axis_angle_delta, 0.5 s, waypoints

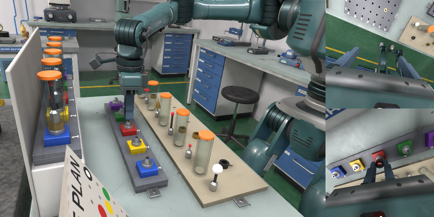R 568 -214 933, 0 0 -100, -29 -96 0, 21. L 371 251 1159, 0 0 -100, 0 -100 0, 110. Base. Camera 794 304 1213, -49 -76 -42, -86 51 8

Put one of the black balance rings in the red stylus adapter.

right position: 0.0 0.0 -1.2; rotation: 0.01 0.05 1.00 0.5; gripper: 1.9
left position: 0.0 0.0 0.0
base: 0.0 0.0 0.0
